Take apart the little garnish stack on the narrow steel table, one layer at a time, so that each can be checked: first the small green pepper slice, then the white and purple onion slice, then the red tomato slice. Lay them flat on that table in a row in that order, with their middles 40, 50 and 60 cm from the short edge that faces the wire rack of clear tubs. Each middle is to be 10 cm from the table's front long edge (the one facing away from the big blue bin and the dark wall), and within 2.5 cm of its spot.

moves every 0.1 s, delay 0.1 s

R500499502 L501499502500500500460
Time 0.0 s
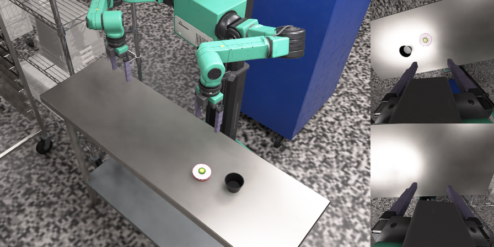C547 R440744542500600500434500575080e428697612 L519735470500600500434500575080e584680507

R499499503 L503505501500500502460
R497499505 L506513500500500505462
R496500507 L509522499499500507500e518532500
R495500509 L509528498499500507500e517521505
R494499510 L507532497499500507500e513504509
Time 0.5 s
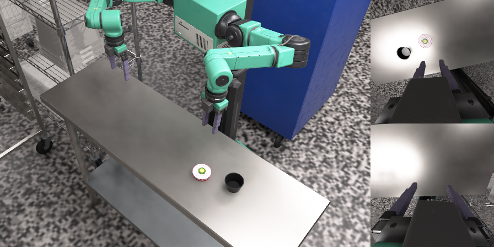C547 R438744545500600500434500575080e427697615 L522743469491600500434494575036e591690508

R491499511 L505537494500500506500e508500507
R490500512 L501541490500500504500e501510498
R490500511 L495541484500500499500
R491499511 L490539480499500495500
R491500510 L488536481500499492500e470582481
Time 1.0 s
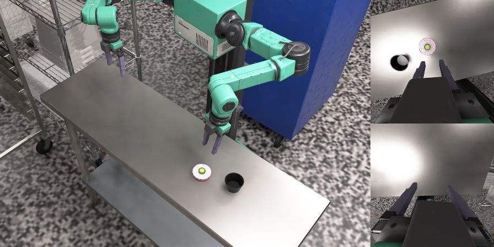C547 R433744550500600500434500575080e426697621 L521764462488599500435492576036e589704505

R492499510 L488531486500499491500
R494499510 L489523492499500492500
R495499509 L494515497499500494500
L499507500499500496500
R500499503
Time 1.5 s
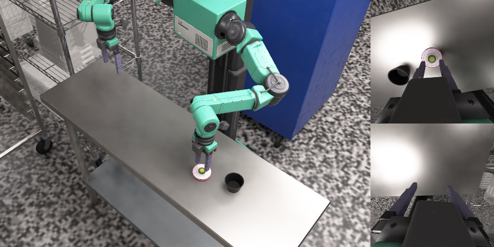C547 R430744554500600500434500575080e425698624 L516776457500600500434500575036e576724501

L501500501
hold
hold
hold
R500499502 L501498502
L502497503
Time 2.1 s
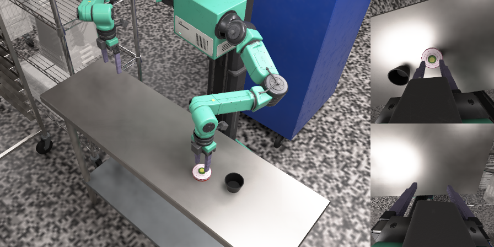C547 R430744554500600500434500575080e425698624 L516776457500600500434500575036e576724501

R501499502
hold
hold
L500501501
L499509500
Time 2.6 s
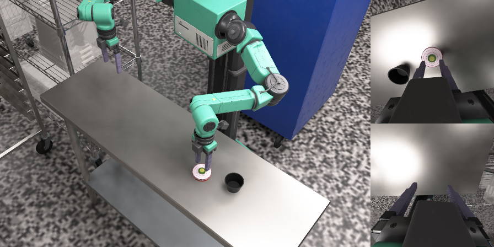C547 R430744554500600500434500575080e425698624 L517776457500600500434500575036e577724501

L499516500
L500517500
L501514501
L501509502
L500505501
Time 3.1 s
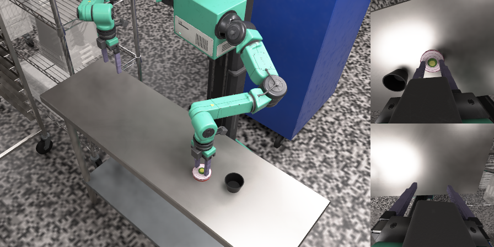C547 R430744554500600500434500575080e425698624 L516784457500600500434500575036e576726502

hold
hold
hold
hold
L501499501500500500497
hold
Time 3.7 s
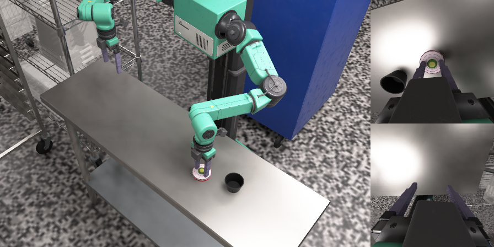C547 R430744554500600500434500575080e425698624 L516784457500600500434500575036e576727502

hold
L500499502500500500497
hold
L500499501500500500497
hold
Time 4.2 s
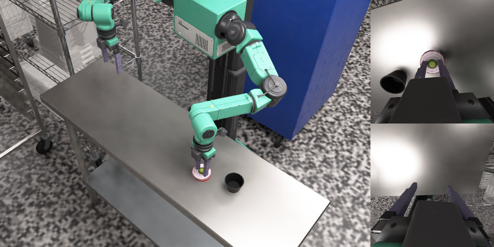C547 R430744554500600500434500575080e425698624 L516784457500600500434500575027e576727502

L501499501500500500497
hold
hold
hold
L500495501
L500491501
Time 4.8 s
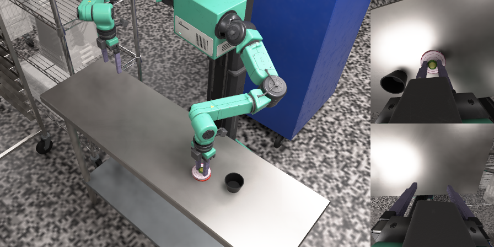C547 R430744554500600500434500575080e425698624 L516784456500600500434500575025e576727502

L501486502
L501483502
L501488501
L500495501
hold
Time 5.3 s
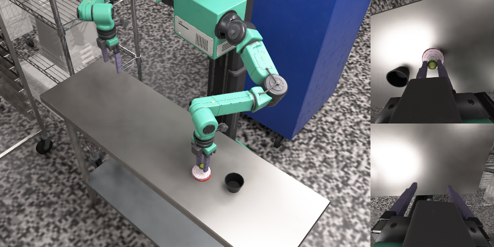C547 R430744554500600500434500575080e425698624 L516778457500600500434500575025e576725501

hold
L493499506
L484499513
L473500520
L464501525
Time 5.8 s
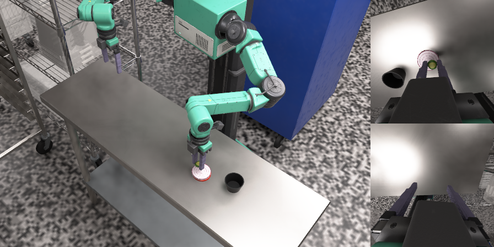C547 R430744554500600500434500575080e425698624 L510778461500600500434500575025e572728501

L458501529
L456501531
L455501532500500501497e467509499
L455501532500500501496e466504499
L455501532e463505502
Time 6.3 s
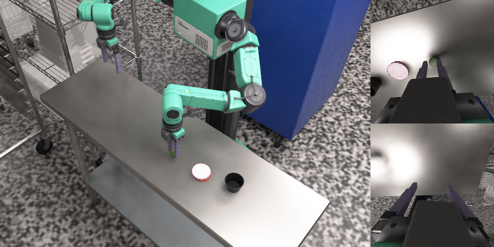C547 R430744554500600500434500575080e425698624 L486779477500600500434500575023e555734500

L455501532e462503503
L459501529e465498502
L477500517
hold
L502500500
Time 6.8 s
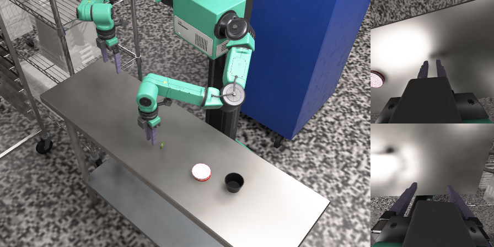C547 R429744554500600500434500575080e425698625 L470780488500600500434500575020e542734501

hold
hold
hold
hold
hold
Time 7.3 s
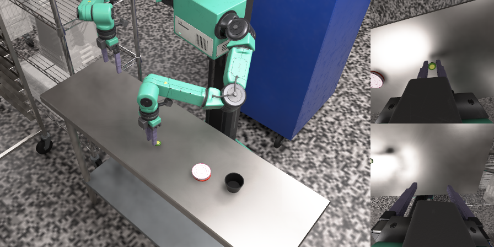C547 R430744554500600500434500575080e425698625 L470780488500600500434500575020e542734501

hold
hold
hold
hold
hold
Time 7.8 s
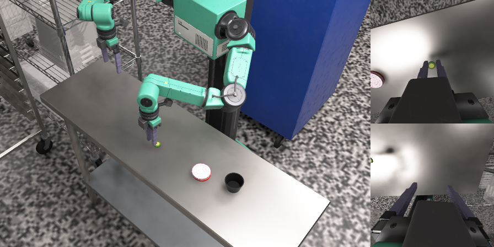C547 R430744554500600500434500575080e425698625 L470780488500600500434500575020e542734501

L505499504500500500516
L510500506
L512501506
L510502505
L505501503
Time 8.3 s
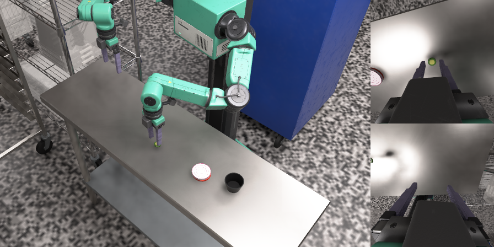C547 R430744554500600500434500575080e425698625 L474781490500600500434500575036e547735501

hold
hold
L501499501
hold
hold
hold
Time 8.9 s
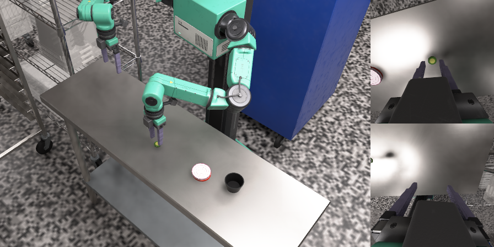C547 R430744554500600500434500575080e425698625 L474781490500600500434500575036e547735501

hold
L501508502
L501515502
L501516502
L501512501
L501508501
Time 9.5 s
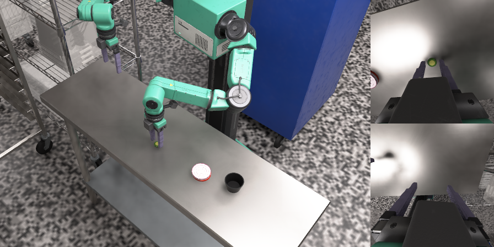C547 R430744554500600500434500575080e425698625 L474787491500600501434500575036e548737502

L501504501
L501502501
hold
hold
L501501501500500500500
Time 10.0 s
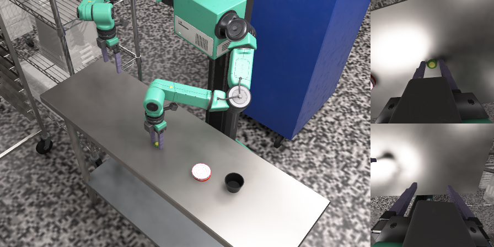C547 R430744554500600500434500575080e425698624 L474788491500600500434500575036e548737502

hold
L501500501
L501499501500500500497
hold
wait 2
L501499500500500500497
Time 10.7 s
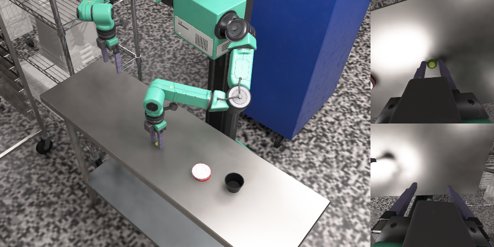C547 R430744554500600500434500575080e425698625 L475788491500600500434500575033e548737502

hold
L501499501500500500497
hold
L501499501500500500497
hold
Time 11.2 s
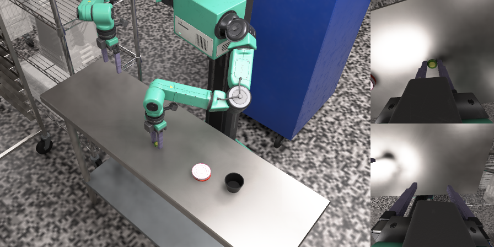C547 R430744554500600500434500575080e425698625 L475788491500600500434500575025e548737502

hold
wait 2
L500496501
L500492501
L501486501
L501483500
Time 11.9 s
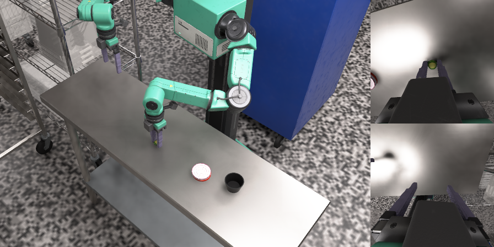C547 R430744554500600500434500575080e425698625 L474785491500600500434500575025e548737502

L501488500
hold
hold
hold
hold
L493499505
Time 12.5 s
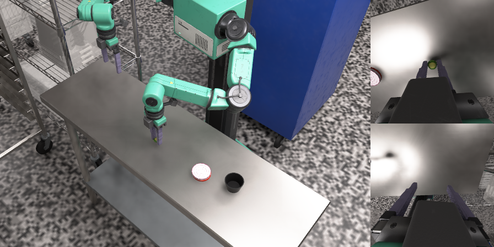C547 R430744554500600500434500575080e425698625 L474782491500600500434500575025e547736501

L485499510
L475499514
L466499518
L460499522
L458499524
